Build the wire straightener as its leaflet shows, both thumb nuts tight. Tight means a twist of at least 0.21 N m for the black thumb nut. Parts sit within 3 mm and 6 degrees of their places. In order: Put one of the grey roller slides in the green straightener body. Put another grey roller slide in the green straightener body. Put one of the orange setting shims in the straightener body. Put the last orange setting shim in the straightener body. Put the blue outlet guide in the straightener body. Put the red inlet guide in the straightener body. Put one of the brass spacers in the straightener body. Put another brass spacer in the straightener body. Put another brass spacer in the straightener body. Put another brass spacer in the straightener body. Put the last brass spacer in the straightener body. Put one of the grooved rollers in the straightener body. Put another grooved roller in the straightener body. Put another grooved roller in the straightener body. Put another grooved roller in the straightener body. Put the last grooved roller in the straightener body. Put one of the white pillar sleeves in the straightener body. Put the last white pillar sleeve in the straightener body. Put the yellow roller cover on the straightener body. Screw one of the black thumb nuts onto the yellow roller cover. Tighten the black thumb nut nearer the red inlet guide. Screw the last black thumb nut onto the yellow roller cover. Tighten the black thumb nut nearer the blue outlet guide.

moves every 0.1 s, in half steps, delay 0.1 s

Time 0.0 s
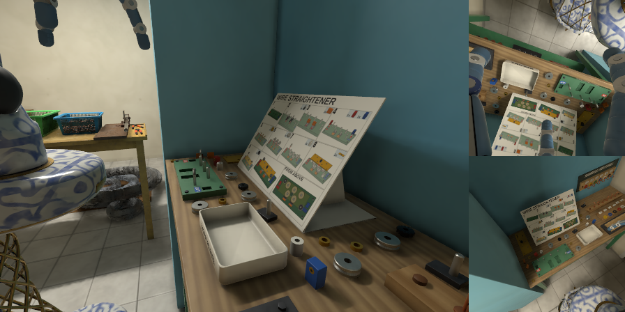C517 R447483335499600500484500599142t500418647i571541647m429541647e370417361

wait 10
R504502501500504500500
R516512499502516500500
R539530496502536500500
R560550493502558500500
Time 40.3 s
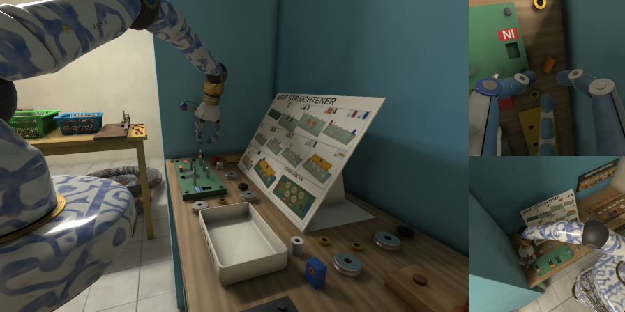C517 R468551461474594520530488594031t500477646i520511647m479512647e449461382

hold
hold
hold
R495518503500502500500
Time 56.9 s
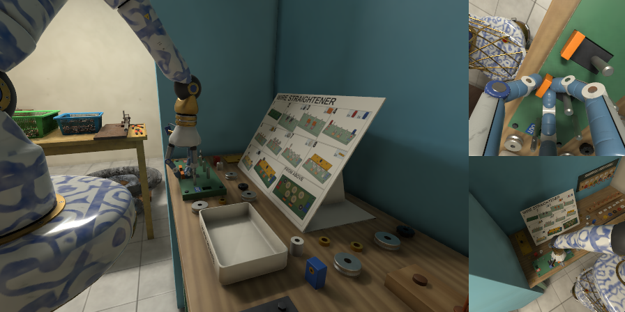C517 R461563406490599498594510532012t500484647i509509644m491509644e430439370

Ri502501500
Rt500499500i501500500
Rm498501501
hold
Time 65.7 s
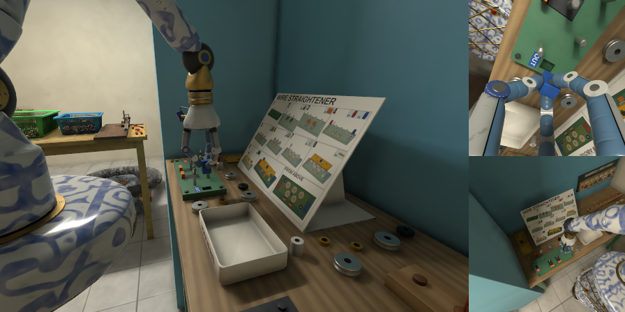C517 R480550387505600497595496531015t500486646i514508646m486508646e430429356

R498536500489502482500e467524545
R498534502491502482500e465526543
R496528501492500487500
R498518500495500493500
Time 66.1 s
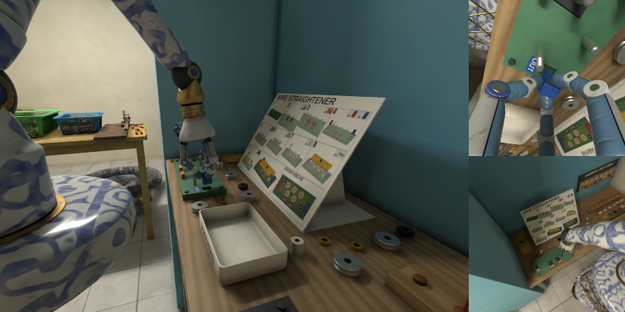C517 R479557387517598490594487531015t500486646i514508646m486508646e424434365

R500512500
R500508500t500510495i483493491m516493491
hold
R496502501
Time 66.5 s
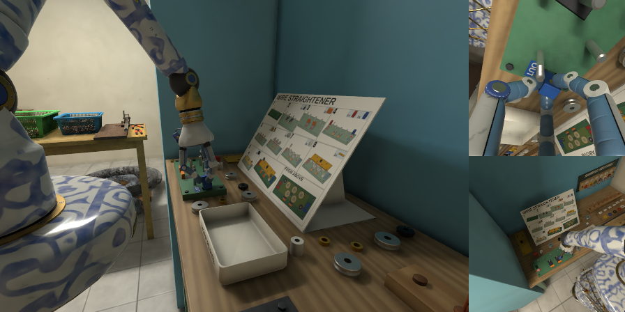C517 R479559387518598489594486531015t500486646i514508646m486508646e423435366

R491500503
R494500501504500503500
R500500500507500509500
R505502497510500516500
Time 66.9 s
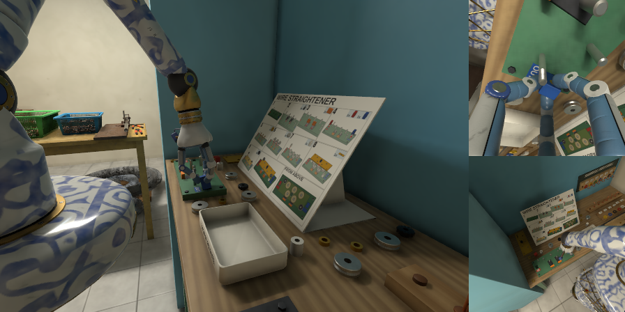C517 R479559387515598491595488530015t500487646i514509646m486509646e425434365

R507504495513500520500
R507506493513500520500
R507506495512500516500
R505508497507500509500
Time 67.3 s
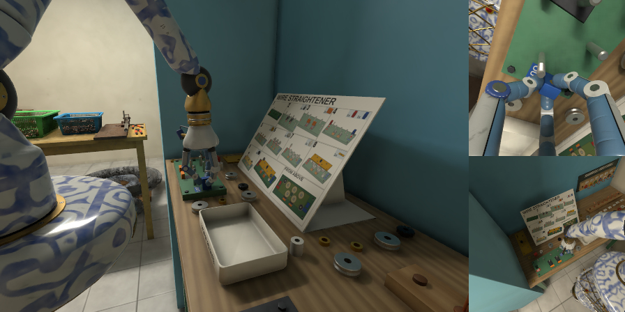C517 R480560387502600500595499530015t500487645i514509646m486509646e436433360

R504508499
hold
hold
Rt500507497i487494494m513494494
Rt500502499i495498498m504498498
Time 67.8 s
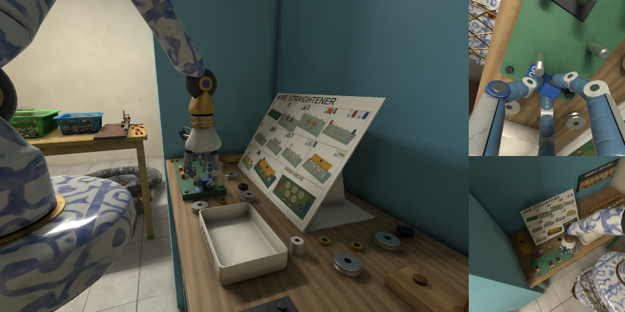C517 R480561387500600501595500530018t500485646i515509646m484509646e438434360

Rt500499500i501500500m499500500
Rt500499500i501501500m499501500
Rt500498500i501501500m499501500
Rt500498500i502501500m499501500
Rt500493500i505503500m495503500
Rt500493500m495503500
Ri503502500
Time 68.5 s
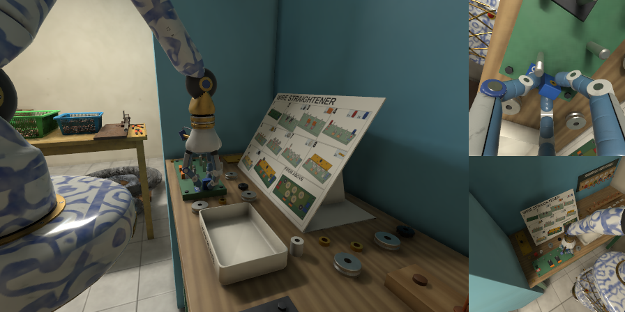C517 R480561387500600501595500530028t500479646i519511646m480511646e438434360

Rm499501500
Rt500499500
hold
Rt500499501
Rm500500501
hold
R500496500
R500474500
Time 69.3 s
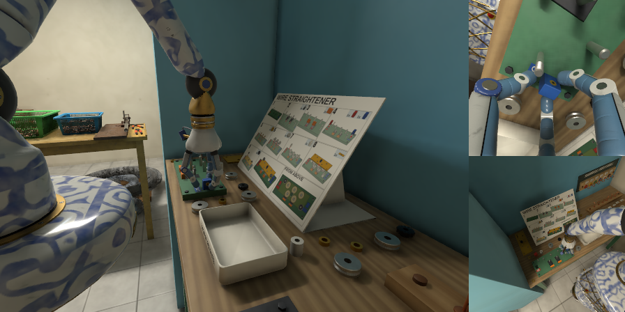C517 R480561387500600501595500530032t500476647i521512646m479512647e438434360

R499450504t500497500i502501500m498501500
R499436518t500495500i504502500m497502500
R502434541500498500500t500496500
R503450571500490500500
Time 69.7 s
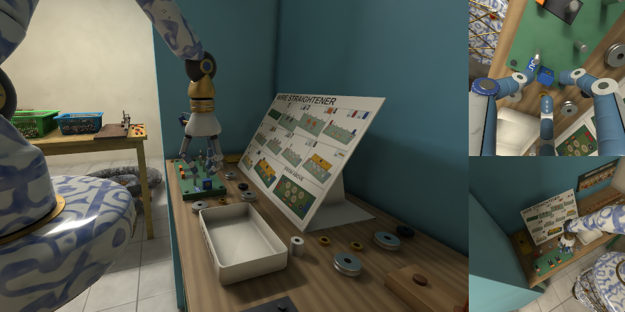C517 R480548391500600502595499530039t500472647i523513646m476514647e433429355

R503472598498478500500
R504490616498464500500
R505498624500452500500
R507500627502446500500
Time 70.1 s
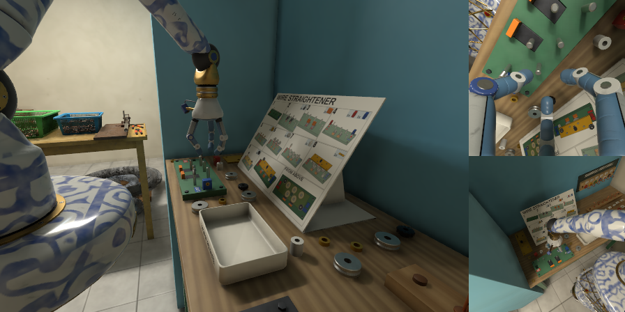C517 R481545415500600500584500554041t500472647i524514646m476514647e434437366

R507502627502444500500
R506504620502448500500e521568562
R503508608502456498500e519572558
R503524571502470498500
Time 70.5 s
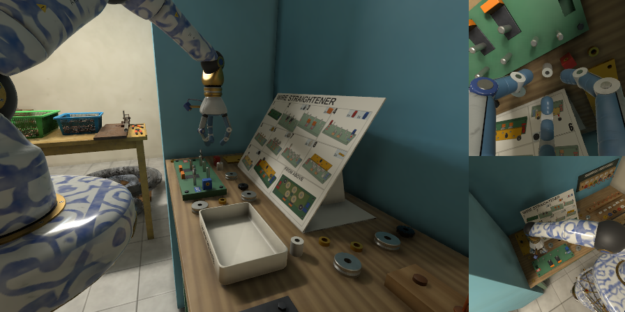C517 R482545442500600499558501582041t500472647i524514646m476514647e439452380

R503536533502482500500
R502524510
R500508502
hold
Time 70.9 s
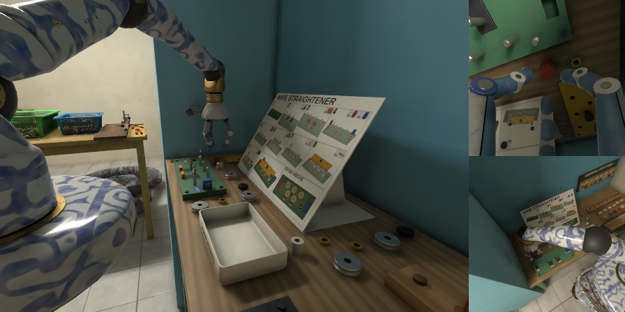C517 R482550446500600500551501586041t500472647i524514647m476514647e441457383

hold
R502518500
R502536500
R504542501502502498500
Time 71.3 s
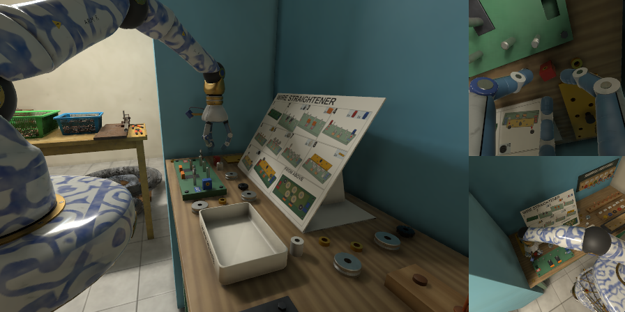C517 R482554446500600500551500586041t500472647i524514647m476514647e442459383

R502540498
R500536498
R500530500
R500516500
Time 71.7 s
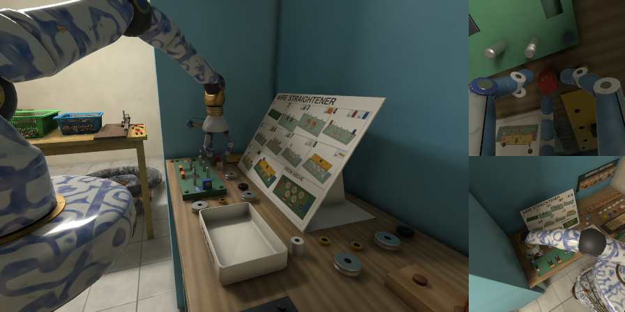C517 R483562446500600501552499585041t500472647i524514647m476514647e442462385

R500504500500500500500
hold
Rt500504500i498499500m503498500
Rt500506500i496498500m505497500
Rt500506500
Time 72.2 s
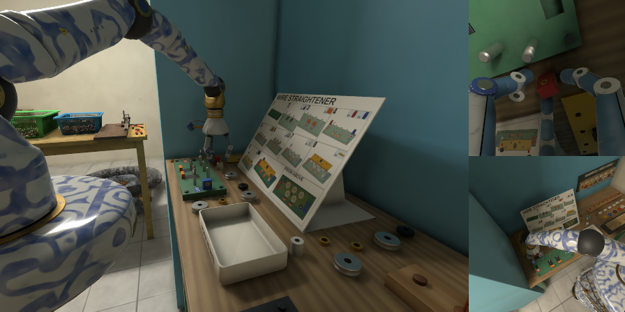C517 R483563446500600500552499585038t500474647i524514646m477514647e443462385

Rt500506500i496498500m505497500
Rt500506500i496498500m505497500
Rt500506500i496498500m505497500
Rt500506499i496497500m505497499
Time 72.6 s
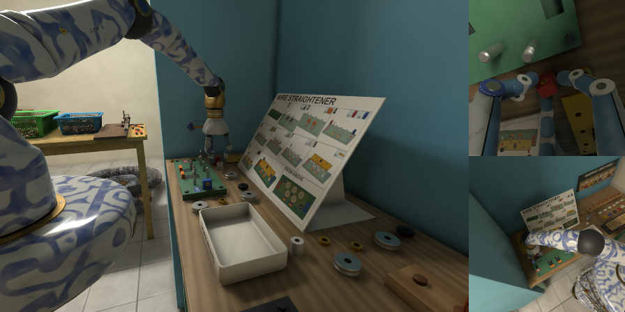C517 R483563446500600500552499585025t500481647i519511647m483510647e443462385

Rt500501499i496497500m501499499
Rt500502499i499499499m502498498
Rt500507498i493496497m509494496
Rt500512495i488494494m514491493
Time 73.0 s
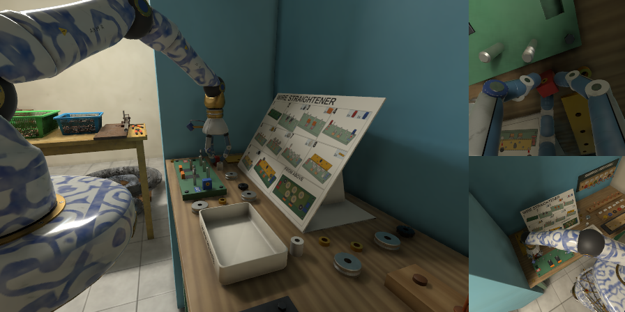C517 R483563446500600500552499585021t500483647i517510647m484510647e443462385

Rt500511495i489494494
hold
hold
R500478500500516500500t500509496
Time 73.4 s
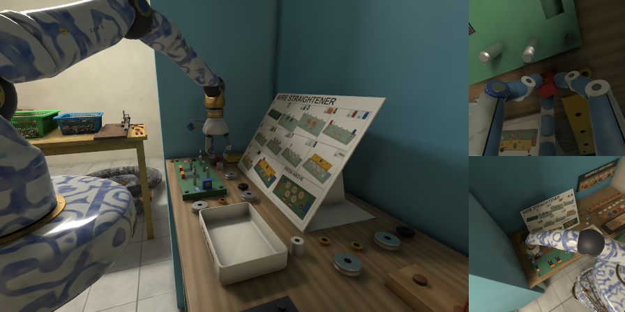C517 R483563446500600500552499585018t500485647i516509646m485509647e443462385

R500456500500532500500
R500442498500548500500
R498438498500558500500t500511495i489494495m514491493
R496440497500562502500t500512494i487493493m515490491
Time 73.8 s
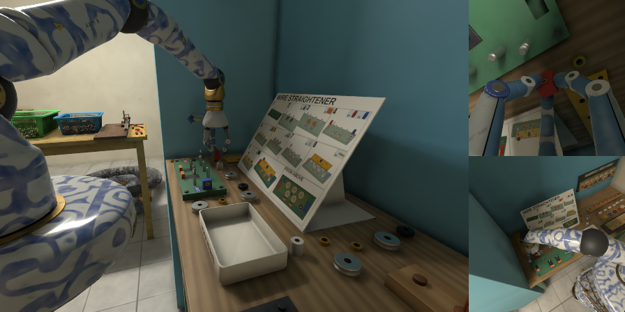C517 R483553446501600501574499567018t500484647i516509646m485509647e439457383

R490446496500564502500t500513493i485492492m517489490
R479458493500564500500
R465470489500564500500m516488490e457474493
R456482485500564502500e453476493
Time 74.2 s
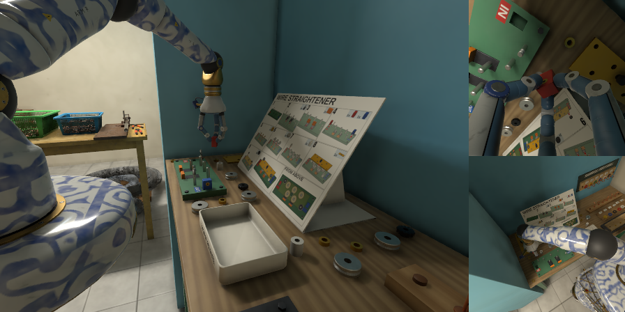C517 R479543445501600501597499524018t500485646i515509646m486510647e433452381

R452492484500562502500e453478493
R449498490500562500500
R447500502500562500500
R447504518498562502500
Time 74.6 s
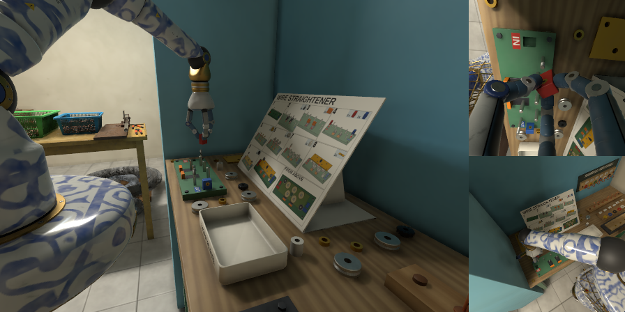C517 R468541442501600501597500476018t500485646i515509646m485509647e422448380

R451510529498560502500
R466522525500548500500
R484530512500534500500
R495520503500518500500
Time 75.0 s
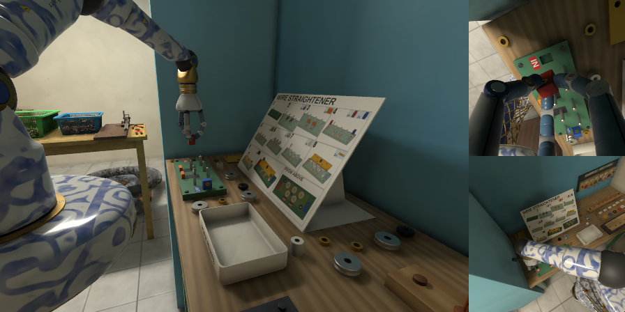C517 R460545447501600500580499440018t500485646i515509646m485509647e417453384

hold
R500498500502500500500
R500498500
hold
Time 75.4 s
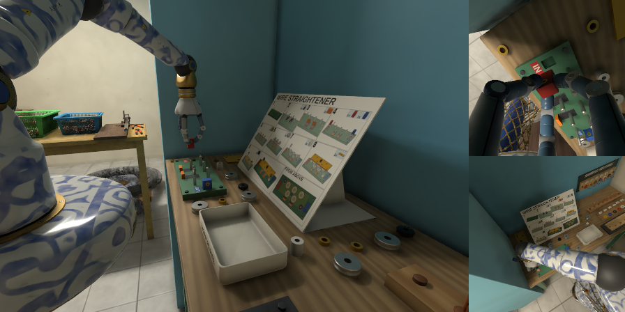C517 R459546447501600500577500436018t500485646i515509646m485509647e417453384

R500502500500500502500
R504514499505500507500
R510526498508500513500
R510532498511500518500
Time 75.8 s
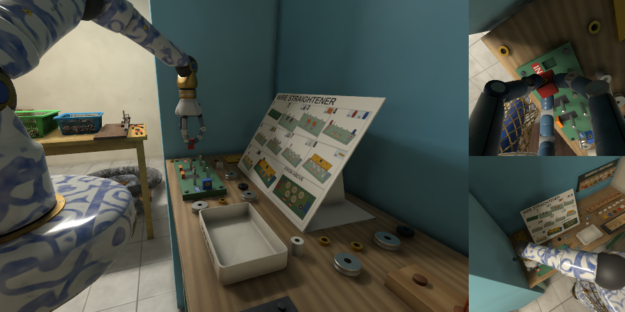C517 R460548447497600503577504436018t500485646i515509646m485509647e420454384

R506536499513500520500
R502532498511500518500
R502528498508500513500
R502520498
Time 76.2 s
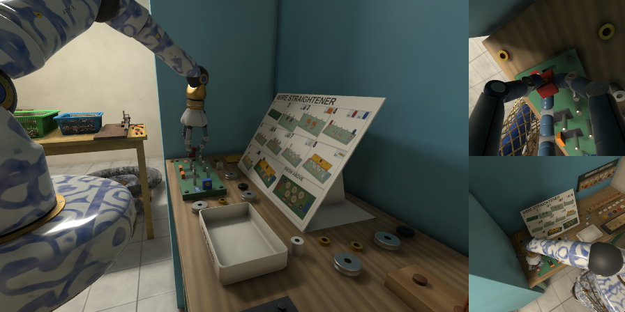C517 R460556447484598510575519437018t500485646i515509646m485509647e428455384

R500514498
R500508498
Rm516487490
R504500499
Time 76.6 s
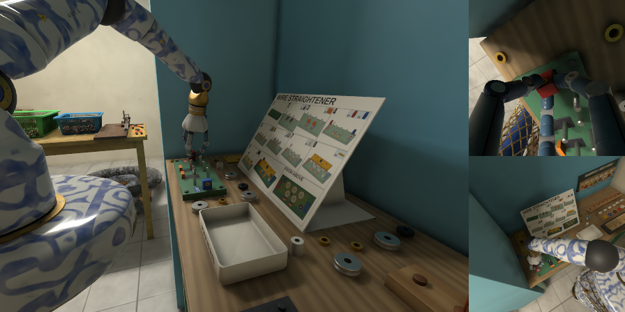C517 R461559447482598511575521437018t500485646i515509646m485509647e429456385

R507500497
R507500497498500498500
R502500500495502491500
R495504503488500484500
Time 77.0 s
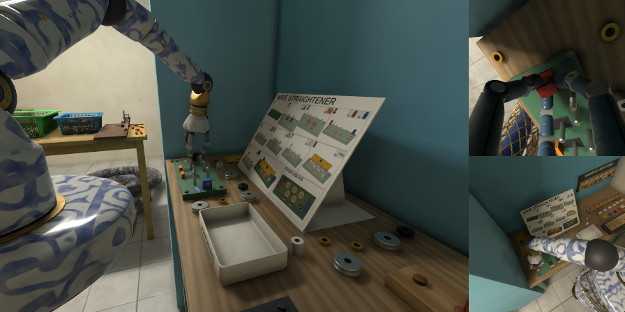C517 R462559447483598510575519437018t500485646i515509646m485509647e428456385

R491506505485500479500i487493493
R491506505487500480500
R493506505490500484500
R495508503495500491500
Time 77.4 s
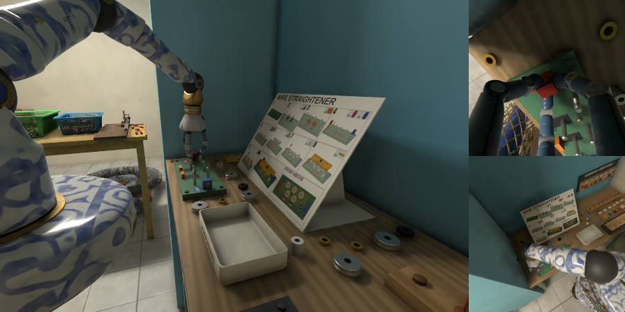C517 R461560447497600501576503436018t500484646i515509646m485508647e420460388

R496508501
R498504500
R498502500
hold
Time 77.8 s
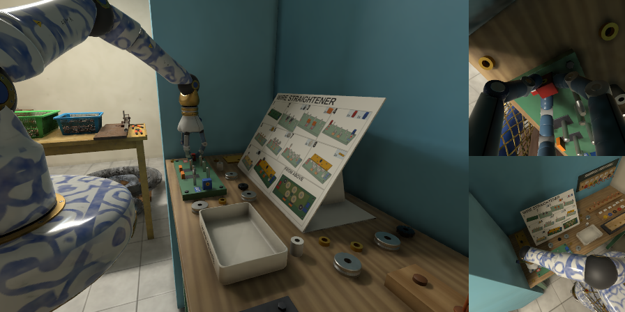C517 R460561448500600500576500435018t500484646i515509645m485509646e419461389

hold
R500500500
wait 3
Rt500508497i492495496m510492495
Rt500501499i499499499m502499499
Rt500499500i501500500m499500500
Rt500499500i501501500m499501500
Rt500498500i501501500m498501500
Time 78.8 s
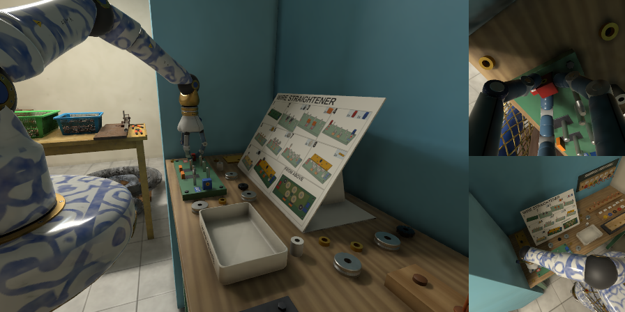C517 R460561448500600500576500435021t500483647i516510646m484510647e419460389

Rt500498500i502501500m498501500
Rt500494499i505503500m496502499
Rt500495500
Ri502501501
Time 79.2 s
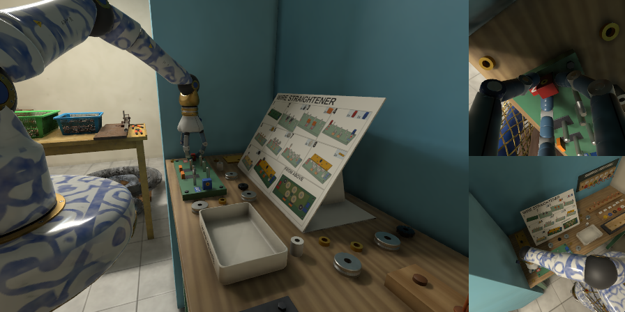C517 R460561448499600500576500435028t500479646i519512646m481511646e419461389

hold
hold
Rm500500501
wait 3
R498480500506502501500
R494458499514502500500t500503500i497498500m503498500
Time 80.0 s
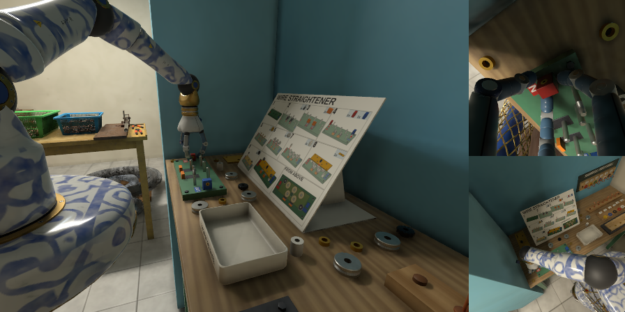C517 R460561448499600500576501435032t500477647i520512647m479512647e419459388

R478446497524504502500t500508500i493495500m508495500
R458446497532506503500t500512500i489494500m511493500
R441464499536506504500t500502499i496498498m504497498
R433490504538506506500t500507497i490495495m509494495
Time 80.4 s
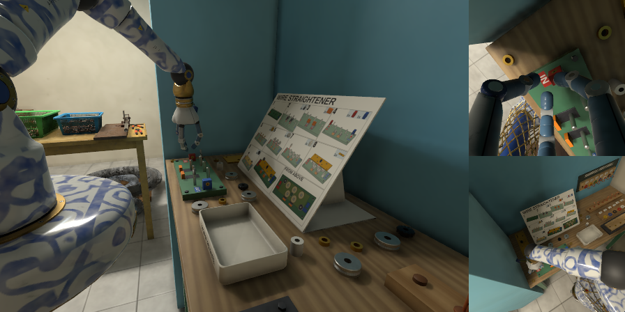C517 R453550448498598521574515434014t500486647i513508647m487508647e416444376

R437518512536506506500t500504500i497498500m503498500
R448536520534506505500t500505499i495497499m505497499
R470540522526506504500t500506497i492495496m509495496
R491534519516504502500t500498501i502501501m499501501
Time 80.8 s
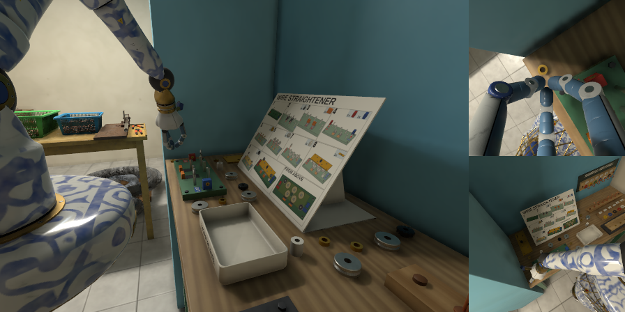C517 R441555452496589545570534437003t500490645i508505645m492504645e422440372

R500520512t500502500i497498499m503499499
R501506504504500501500t500498502i502502502m498502502
Rt500501500i499500500m502499500
Rt500505498i493496496m508496496
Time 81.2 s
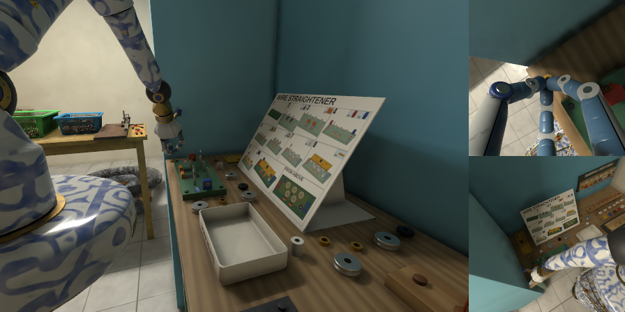C517 R440558454497587550569538438002t500490646i508504645m492504646e427441373

R500502502t500500501i501501501m499501501
R498510510
R500520516500500502500
R499526518t500499500
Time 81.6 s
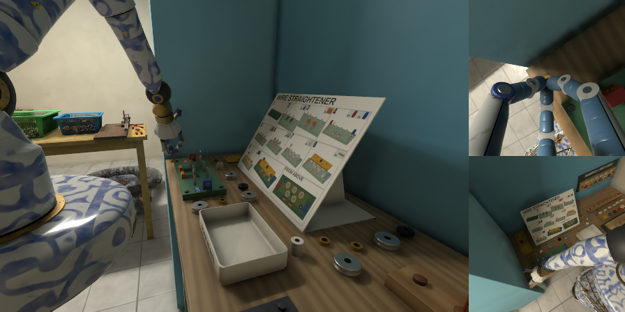C517 R440560455496587550569538438003t500490647i508505646m492505647e428443375

R502522514
R501518508
R499516504
R500510502
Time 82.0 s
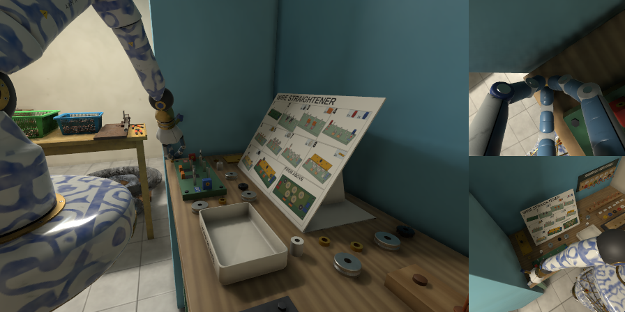C517 R440565458496587550569538438004t500489646i508505646m492505647e430447378

R502504498500502500500
R503502494500510500500m497502501e498498498
R504502488500518500500e503494494
R502502486500526500500m496504502e518494491
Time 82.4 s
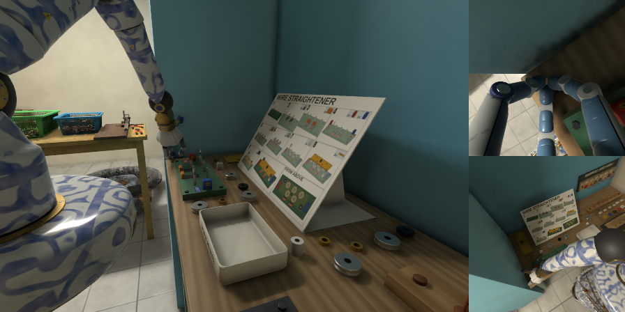C517 R441566457498587550567539436003t500489647i509505646m493503645e431447378

R504500488500530500500e547498487
R506500485500524500500m495505503e549500485
R507500483500516500500e532500489
R504502484500508500500m495505503
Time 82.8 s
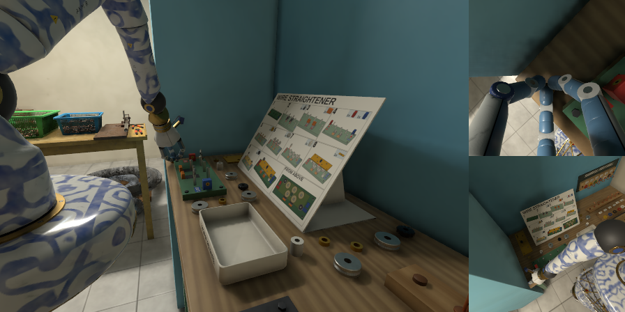C517 R442566454507587549553539425004t500489647i509505646m493503645e438446375

R504502488m495505503
R503502492m495506503
hold
R500498498m494506503
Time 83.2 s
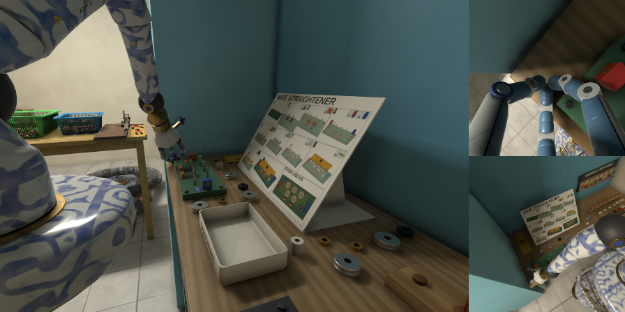C517 R442565452509587549550539423004t500489647i509505646m492504646e441445373

R501494494
R498488490m494505503
R498480488
R496474487m500499500
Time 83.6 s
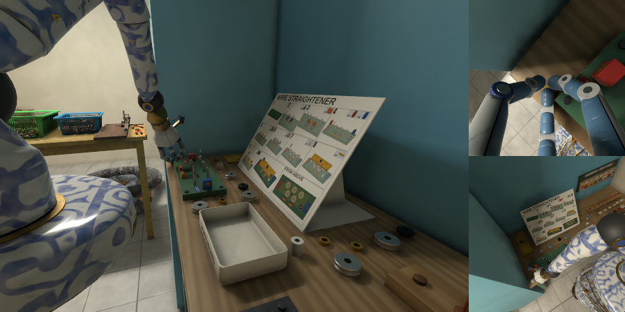C517 R442563450509587549551539423009t500489647i509505646m487509648e440442371

R496474487m504497498
R500486490m504496498
hold
hold
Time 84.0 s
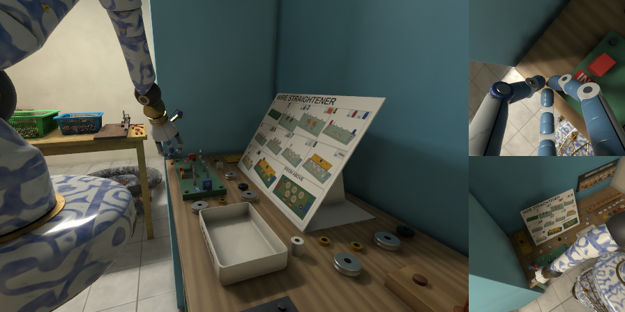C517 R442559448509587549550539423006t500489647i509505646m490506647e437439369

R500500500m501499500
R500496500
R500480500e498490490
R500462502e512484476
